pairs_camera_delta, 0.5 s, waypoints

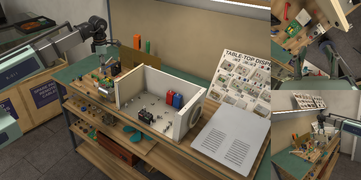R -172 -127 1169, 2 80 60, 22 58 -79, 62. Base. Camera 829, -2 -80 -60

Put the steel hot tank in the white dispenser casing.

position x=+6 y=+43 z=+37 rotation rx=+0.9 ry=+29.9 rz=+22.0 grip=-10 | base forward=+0 left=+0 turn_left=+0.0
